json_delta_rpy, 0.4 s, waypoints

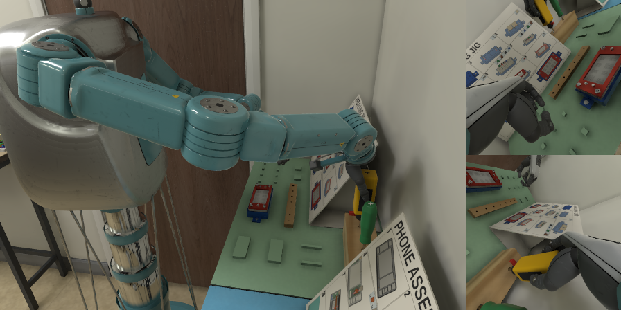R 638 -160 180, 33 -10 -94, 29 96 0, 36, tips 16 21 124, 20 72 125, 4 72 125. L 482 198 70, 0 -1 -100, -84 54 -1, 5, tips 17 -32 107, 18 -61 107, 7 -44 74. Base. Camera 328 -820 624, 1 89 -45, 100 -4 -6

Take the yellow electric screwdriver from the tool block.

{"right": {"position": {"x": 0.0, "y": 0.3, "z": 20.2}, "grip": 0.22, "thumb": {"thumb_x": 2.8, "thumb_y": 29.5, "thumb_z": -9.4}, "index": {"index_x": -0.3, "index_y": -21.1, "index_z": -5.9}, "middle": {"middle_x": 0.1, "middle_y": -12.0, "middle_z": -3.0}}, "left": {"position": {"x": -0.1, "y": 0.1, "z": 0.0}, "grip": 0.06, "thumb": {"thumb_x": 0.0, "thumb_y": -0.1, "thumb_z": 0.0}, "index": {"index_x": 0.0, "index_y": 0.0, "index_z": -0.1}, "middle": {"middle_x": 0.0, "middle_y": 0.1, "middle_z": -0.4}}}
